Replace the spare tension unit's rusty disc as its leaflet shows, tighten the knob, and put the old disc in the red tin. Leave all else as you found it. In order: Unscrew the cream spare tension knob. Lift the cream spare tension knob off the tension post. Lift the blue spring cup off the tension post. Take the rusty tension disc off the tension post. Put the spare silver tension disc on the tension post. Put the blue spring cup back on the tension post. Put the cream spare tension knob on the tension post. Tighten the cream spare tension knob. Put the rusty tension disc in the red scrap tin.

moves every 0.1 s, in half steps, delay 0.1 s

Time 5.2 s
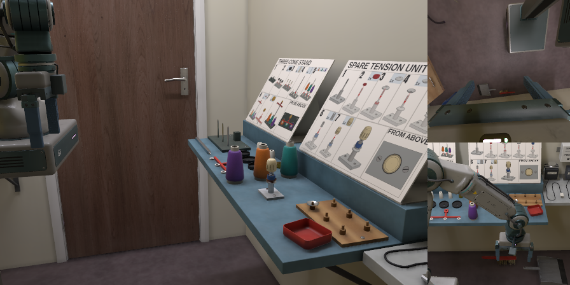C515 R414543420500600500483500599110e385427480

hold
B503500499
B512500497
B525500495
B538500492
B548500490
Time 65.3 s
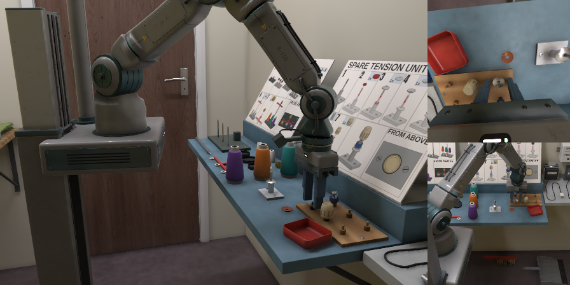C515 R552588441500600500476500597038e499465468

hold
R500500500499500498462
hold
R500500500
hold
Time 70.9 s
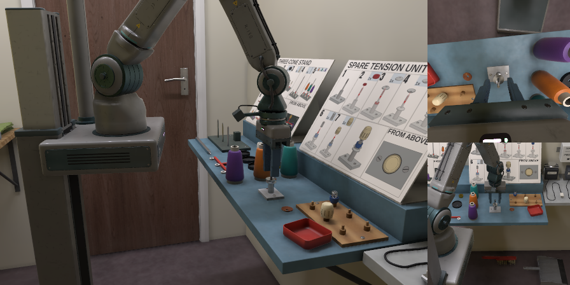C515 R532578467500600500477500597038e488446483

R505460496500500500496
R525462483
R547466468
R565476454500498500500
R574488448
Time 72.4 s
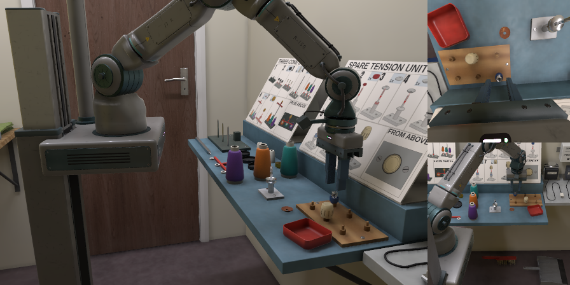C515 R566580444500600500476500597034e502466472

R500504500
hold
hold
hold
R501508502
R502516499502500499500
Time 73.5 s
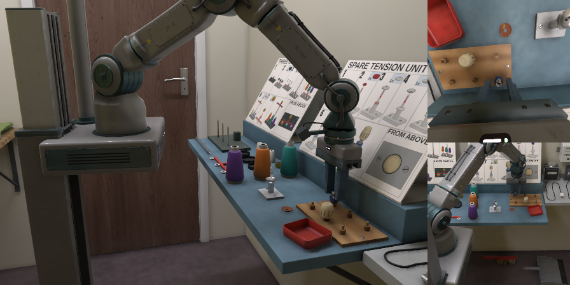C515 R566585444500600500476500597034e504470471

R500510500
hold
R500502500
R500500500500500500466
hold
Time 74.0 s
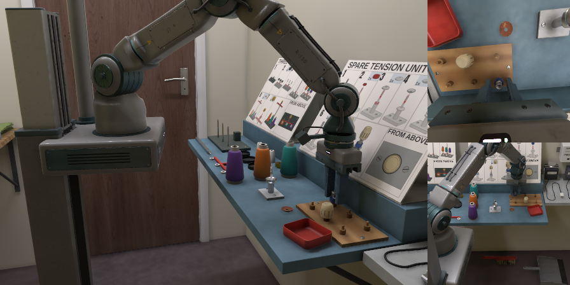C515 R566587444500600500476500597034e505471470

hold
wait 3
R500490500
R500482500
R500478500
R496476502
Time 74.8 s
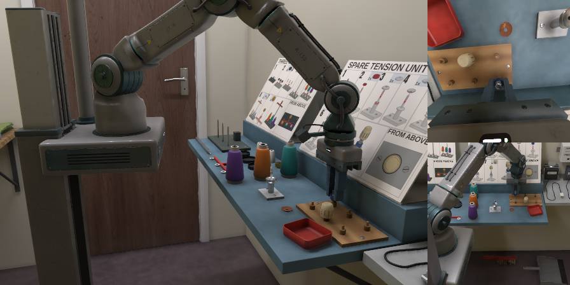C515 R566585444500600500476500597020e504470471

R484460509
R466442518
R443436534
R428438545
R417444551
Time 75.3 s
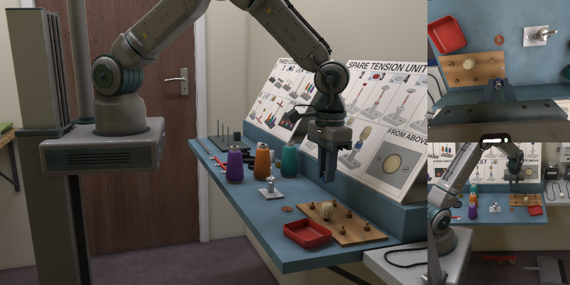C515 R559574448501600500476500597020e497458474

R412452553
R409464559
R414476559
R435498548
R462522535
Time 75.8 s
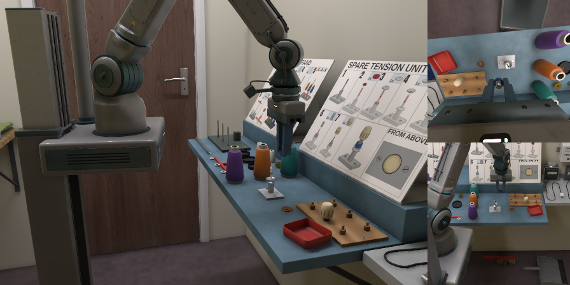C515 R536563462501600500476500597020e480440483

R488532518
R501530508501500502500
R505520502
R504510500
hold
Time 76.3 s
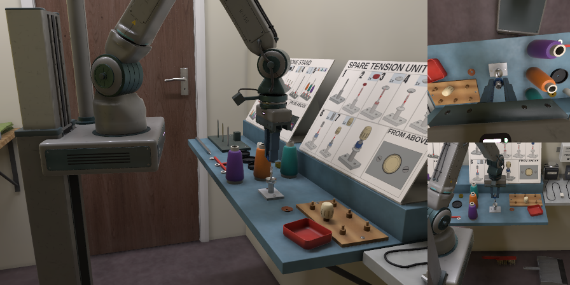C515 R532569467500600501476499597020e482441484

hold
R500506500
R500512500
R499516498
R499514498
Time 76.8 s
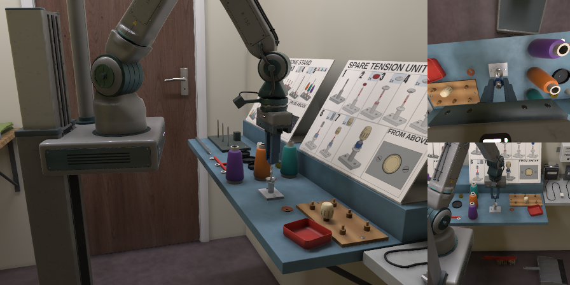C515 R532571467500600501476499597020e483441484

R500510500
R500508500
hold
hold
hold
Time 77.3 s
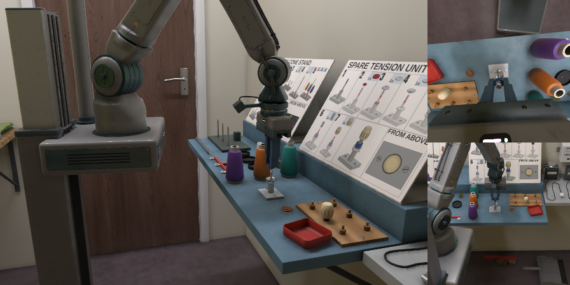C515 R532573467500600501476499597020e484443483

R500510500
R500520500
R500524500
R500522500
R500524500
R500522500
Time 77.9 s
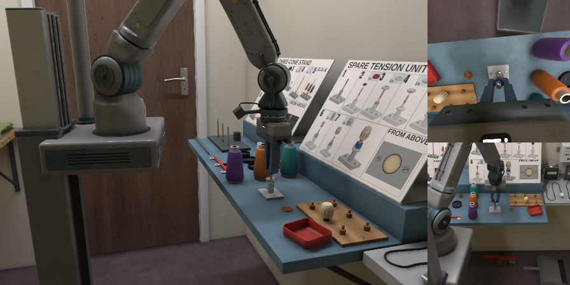C515 R532578467500600501476499597020e487445482

R500516500
R500510500498502501514
hold
R501500502500500500500
hold
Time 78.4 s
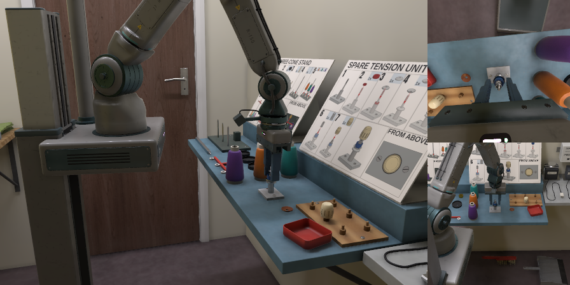C515 R533581467500600500477500597034e490448482

hold
R500500500
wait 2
R500488500
R500476500
R500470500
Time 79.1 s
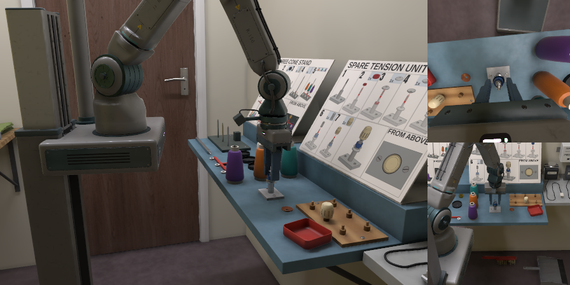C515 R533581467500600500476500597034e489447482

R500468500
R500468500
R500466496500500500504
R512460478
R525458455
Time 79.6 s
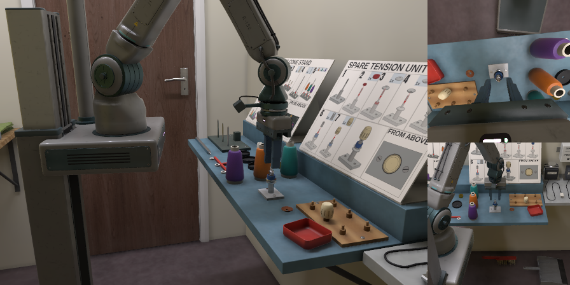C515 R533572467500600500476500597038e484442484

R535468438
R540482429
R544494424
R545502421
R544508422
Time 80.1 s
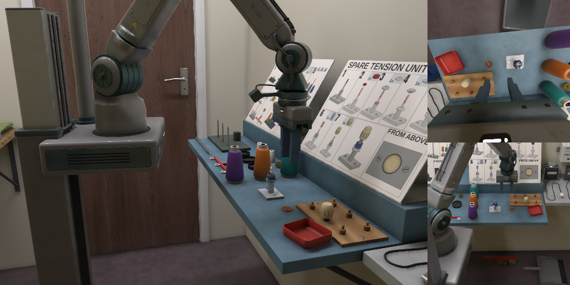C515 R542565451500600500476500597038e485445477

R542514422
R542524424499500498500
R540532429
R532540446
R520546464
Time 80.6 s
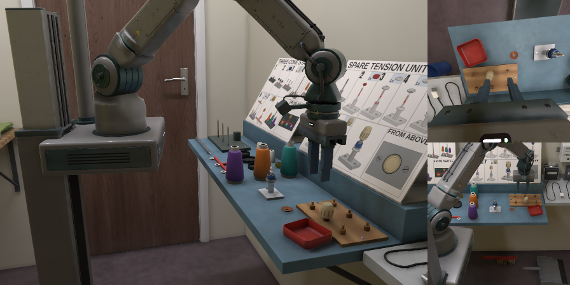C515 R553570431500600500476500597038e493458466

R510542483
R504532494
R500520500
R498512501
hold
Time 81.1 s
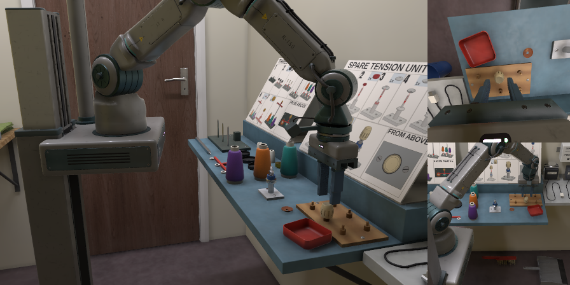C515 R556579426500600500476500597038e497466462

hold
hold
R500508500
R500516500
R498522501
R498520501
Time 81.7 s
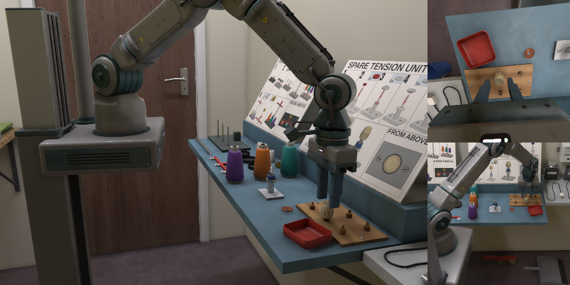C515 R556582426500600500476500597038e497467461

R498520501
R502520499
R502516499
R500510500
hold
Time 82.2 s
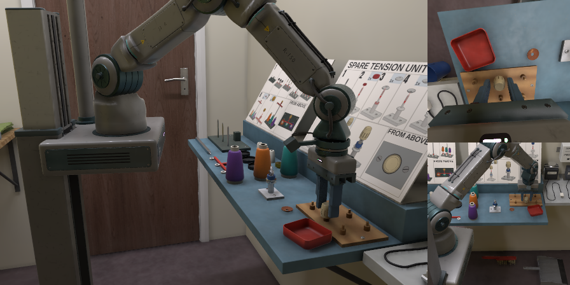C515 R556587426500600500476500597038e499470460

hold
R500500500500500500462
hold
hold
hold
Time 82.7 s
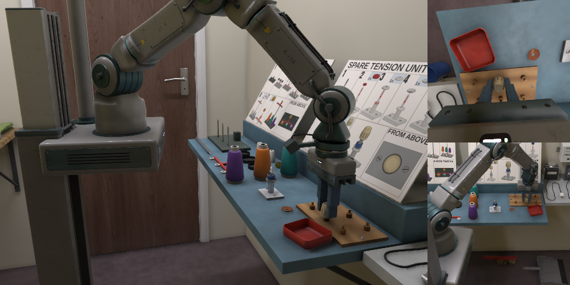C515 R556587426500600500476500597025e499471460

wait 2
R500490500
R500482500
R500478500
R499476503500492500500
R495464513500458500500
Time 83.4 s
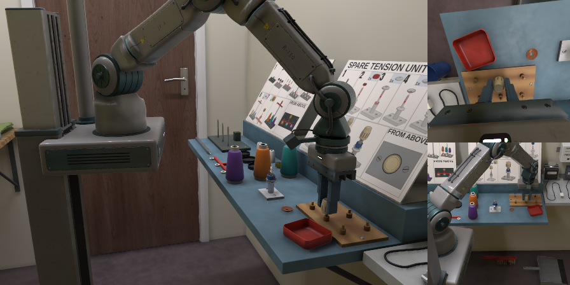C515 R556584426500600500476500597025e498469461

R488452524500420500500
R482452535500400500500
R479456543500396500500
R477462548500396500500
R476466551500396500500
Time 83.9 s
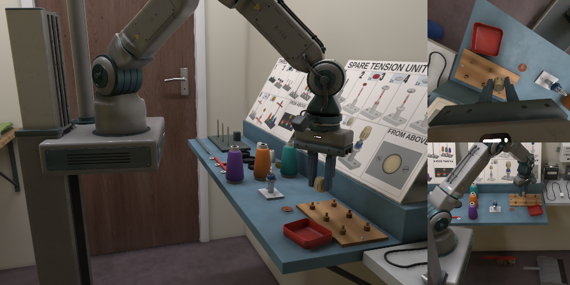C515 R552574433500600500421500561025e490459460

R476470551500398500500
R476472551500398500500
R474474554500396500500
R473476554501396502500
R471480555501398502500
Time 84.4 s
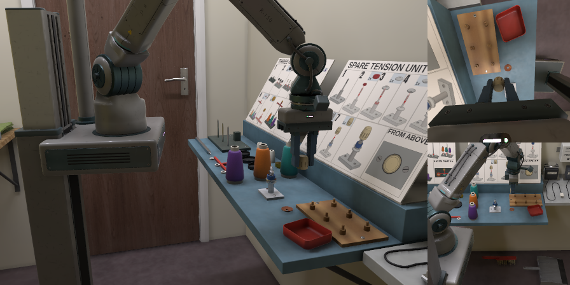C515 R546566447500600499404500471025e480450460

R471484555502398499500
R469490556502396499500
R468496554500404500500
R468512550500440500500
R472526542501476502500
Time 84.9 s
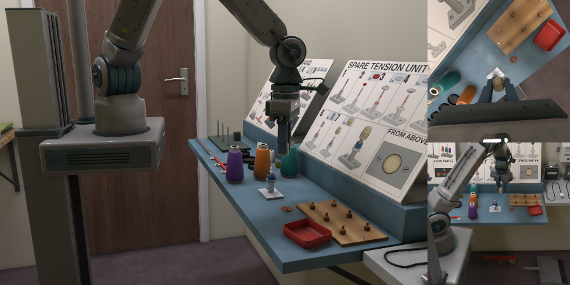C515 R538562461500600499466500406025e472445460

R480530525
R487528510
R493520503
R496512500
hold
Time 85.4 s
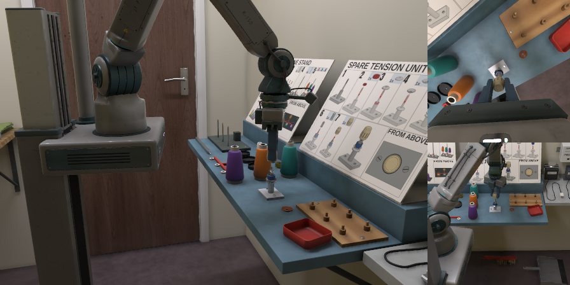C515 R533569467500600500476500403025e473446460

hold
hold
R503504501
R503512501
R503518501
R502520499501500497500
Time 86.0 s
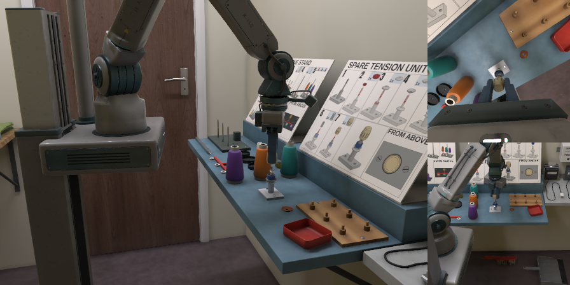C515 R533570467500600500476500403025e474447460

R500516500
R500512500
hold
hold
R500506500
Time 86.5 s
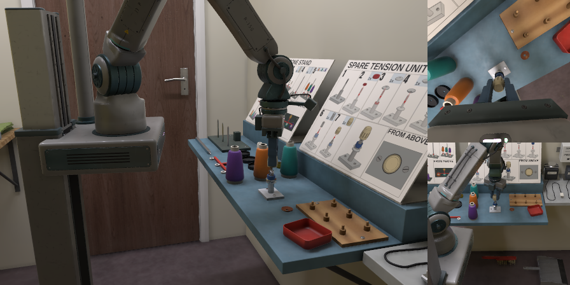C515 R533572467501600500476500403025e475448459

R498500501
R498494501
R500488500
R499488498
R499492498
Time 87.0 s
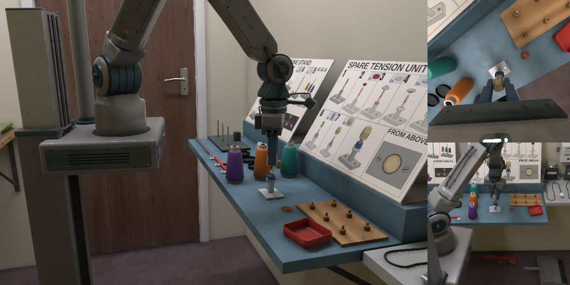C515 R533571467501600500476500403025e474447459

R500496500
hold
hold
hold
R498504501
R498510501
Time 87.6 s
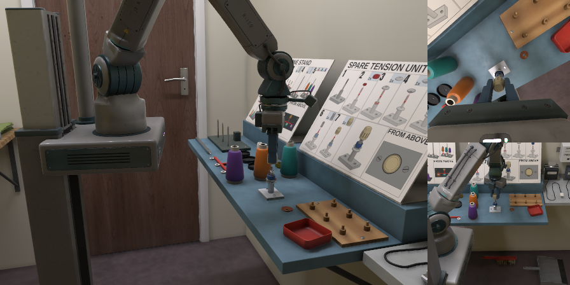C515 R533570467501600500476500403025e474447460

R498516501498502501500
R500516500
R500512500500500500500
R501508502
hold
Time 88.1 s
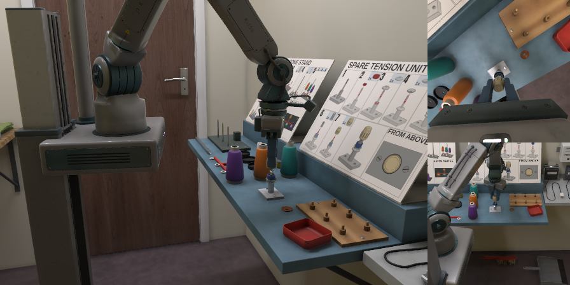C515 R533573467500600500475500403025e476448459

hold
R501500502
hold
R501500502500508500500
R501500502500546500500
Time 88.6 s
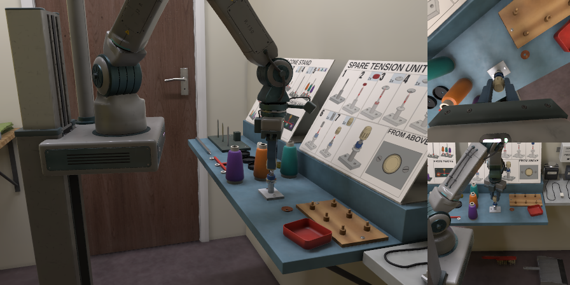C515 R533574467500600500475500403025e476448459

R501500502500586500500
R501500502500608500500
R502500504501612502500
R502500504501614502500
R502500504500614500500e520488548
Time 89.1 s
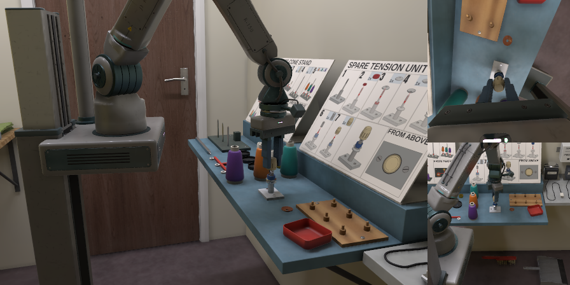C515 R533574467500600500412500452025e479446466

R503500503500614500500
R503500503501612502500
R504500505501612502500
R504500505501614502500
R504500505500614500500
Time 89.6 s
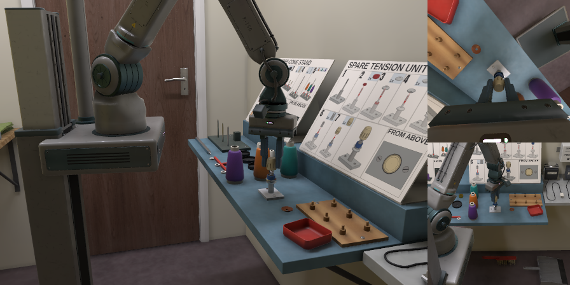C515 R532574467500600500414500550025e483443477

R504500505500614500500
R506500504501612502500
R506500504501612502500
R506500504500614500500
R505500502500614500500
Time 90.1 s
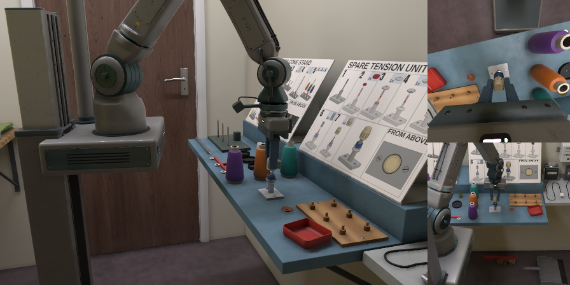C515 R532574467500600500498500600025e487443487

R505500502500614500500
R505500502499614498500
R505500502499612498500
R505500502500612500500
R505500502500614500500
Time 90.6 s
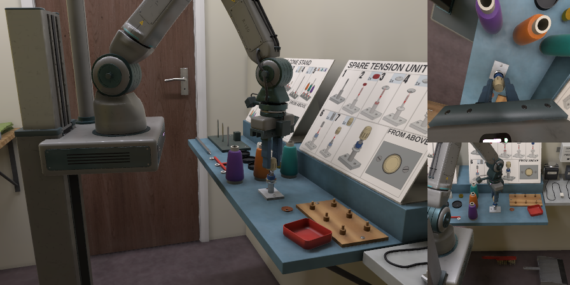C515 R532574467500600500584500554025e490444497

R505500502498614501500
R505500502498614501500
R504500500500614500500
R504500500500612500500
R503500501500612500500
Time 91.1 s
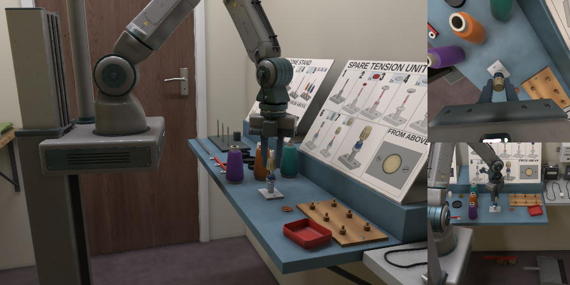C515 R532574467500600500589500455025e494447507

R503500501500614500500
R503500501501614502500e521528552
R503500503501612502500
R503500503500612500500
R503500503500612500500
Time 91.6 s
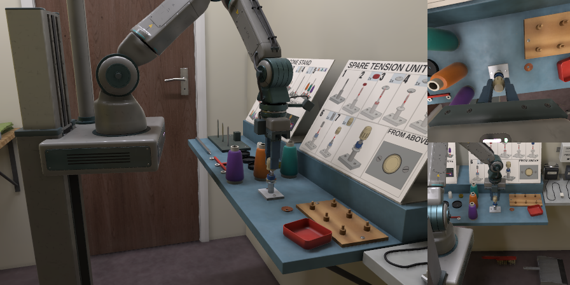C515 R533574467500600500508500400025e498453519

R503500503500606500500
R503500503500568500500
hold
R503500503500504500500
hold
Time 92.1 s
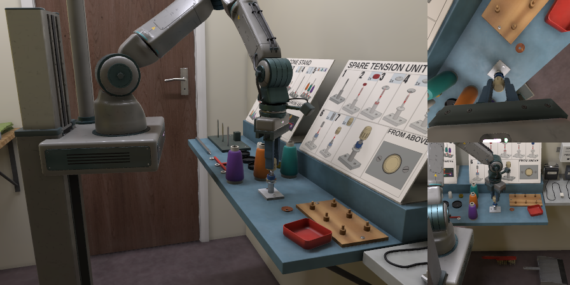C515 R533574467500600500449500414025e501458526

hold
R503500503500498500513
hold
hold
hold
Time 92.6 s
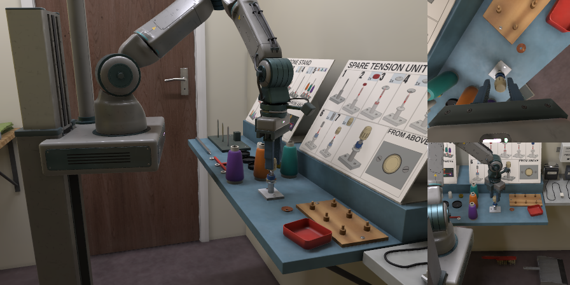C515 R533574467500600500450500414038e501458526

R498500501500492500500
R497500499500456500500
R499500498500414500500
R499500498500392500500
R500498500500388500500
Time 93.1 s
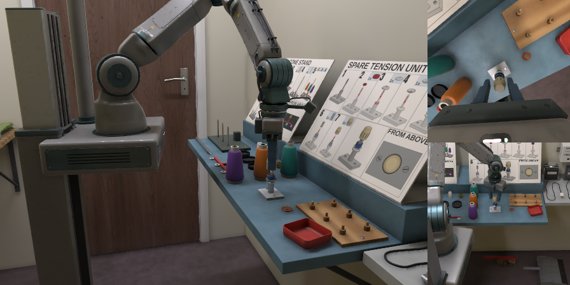C515 R533574467500600500489500401038e500456523

R500498500500388500500
R500500500500386500500
R500500500500386500500
R500500500502388499500
R500500500502388499500
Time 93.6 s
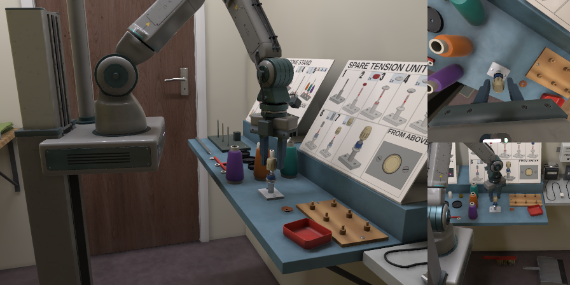C515 R533574467500600499580499439038e496449512

R500500500500388500500
R498500501500388500500
R498498501500388500500
R499500498500388500500
R500500500500388500500
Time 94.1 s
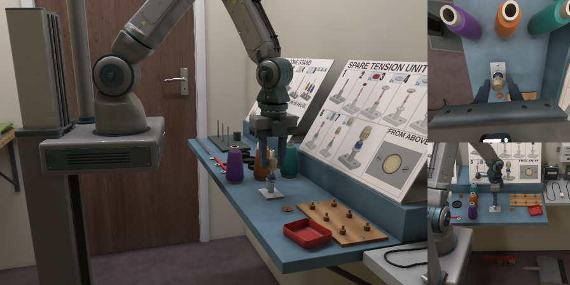C515 R533574467500600500593500537038e492445501

R500500500500388500500
R500500500500388500500
R500500500500388500500
R500498500500388500500
R499498498500390500500
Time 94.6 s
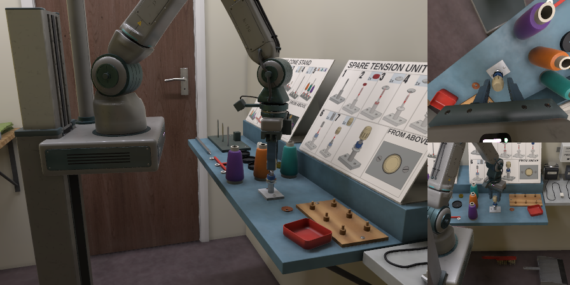C515 R533574467500600499517500599038e488444491

R499500498502390499500
R500500500502388499500
R500500500500388500500
R500500500500388500500
R500500500500388500500
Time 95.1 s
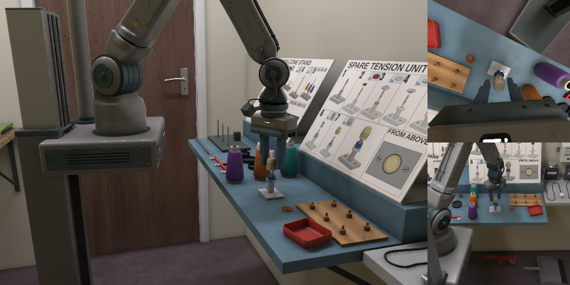C515 R533574467500600500425500566038e484443481

R499500498500388500500
R498500501500388500500e488504470
R500500500500388500500
R500500500502388499500
R499500498502388499500
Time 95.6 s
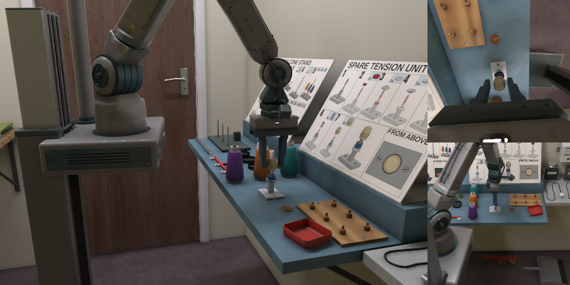C515 R533574467500600500405500470038e481445472

R500500500500388500500
R501500502500388500500
R500502500502396499500
R499500498502434499500
hold
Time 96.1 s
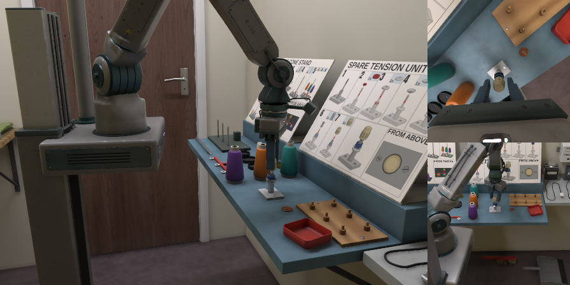C515 R533574467500600500471500404038e477448461

hold
R500500500500500500462
hold
hold
hold
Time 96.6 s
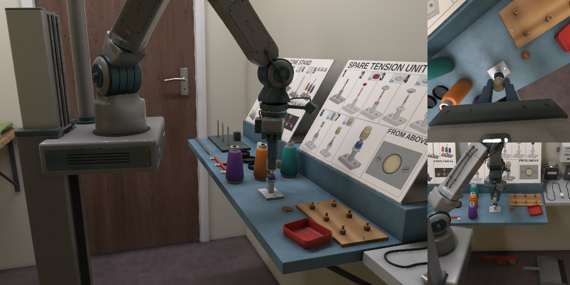C515 R533574467500600500476500403024e477448459

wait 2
R500500500500546500500
R498500501500592500500
R498500501498612501500
R499500503498612501500
R501500502500612500500
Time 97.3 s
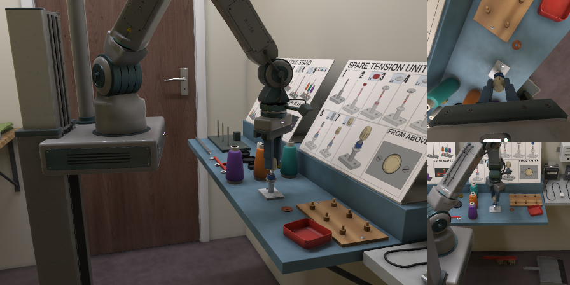C515 R533574467500600500430500428024e478446465

R501500502500612500500
R501500502498612501500
R502500504501612502500
R502500504501612502500
R502500504501612502500
